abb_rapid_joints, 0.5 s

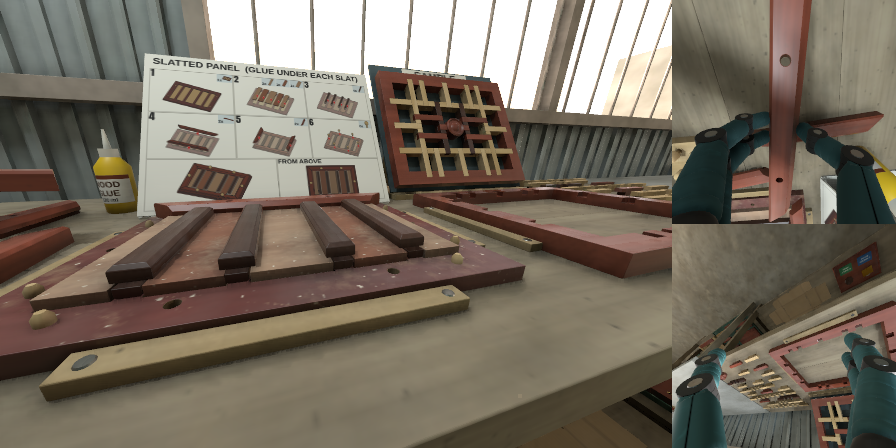R joints 125 116 -59 134 108 -102 -42, 370 -371 203, 29 -17 -94, 2 98 -17, 126, tips 0 -75 146, 12 74 147, -12 74 147. L joints 93 142 -73 123 -65 77 25, 288 507 80, -1 0 -100, 94 34 0, 26, tips 0 22 145, 12 -22 146, -12 -22 146. Torso joints 348. Base. Head 14 17. Camera 181 23 94, 93 23 -30, 25 -97 0
T_ROB_R: MoveAbsJ [125.3,116.5,-58.8,133.8,107.6,-102.3,-42.2], vmax, fine, tool0;
T_ROB_R: g_MoveTo 126.1;
T_ROB_R: Set_thumb [0.0,-74.9,145.6];
T_ROB_R: Set_index [11.5,73.7,146.7];
T_ROB_R: Set_middle [-11.5,73.7,146.7];
T_ROB_L: MoveAbsJ [92.7,141.7,-73.0,123.5,-65.4,76.8,25.1], vmax, fine, tool0;
T_ROB_L: g_MoveTo 26.1;
T_ROB_L: Set_thumb [0.0,21.6,145.1];
T_ROB_L: Set_index [11.5,-21.6,146.2];
T_ROB_L: Set_middle [-11.5,-21.5,146.1];
Set_torso [347.9];
Set_base [0.0,0.0,0.0];
Set_head [14.2,17.2];

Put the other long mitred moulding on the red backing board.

T_ROB_R: MoveAbsJ [125.2,116.5,-58.8,133.8,107.5,-102.1,-42.3], vmax, fine, tool0;
T_ROB_R: Set_index [11.5,73.6,146.8];
T_ROB_R: Set_middle [-11.5,73.6,146.8];
T_ROB_L: MoveAbsJ [93.5,122.5,-53.5,136.8,-65.2,83.9,54.1], vmax, fine, tool0;
T_ROB_L: g_MoveTo 11.3;
T_ROB_L: Set_thumb [0.0,0.6,136.5];
T_ROB_L: Set_index [11.5,-5.5,140.7];
T_ROB_L: Set_middle [-11.5,-6.9,140.8];
Set_base [-0.1,0.0,0.0];
